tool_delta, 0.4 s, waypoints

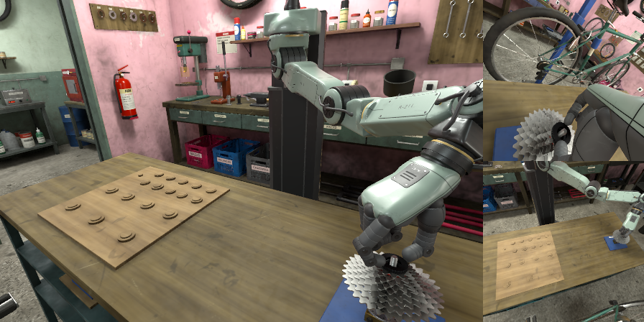R 220 311 323, -2 100 0, -99 -2 -16, 18, tips 22 30 129, 23 81 131, 8 54 76, -13 52 67. Base. Camera 450, -2 37 93, 100 5 0

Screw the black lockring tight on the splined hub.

R501501502501500472503t500498500i500502500m500500500r500500501 B500500500
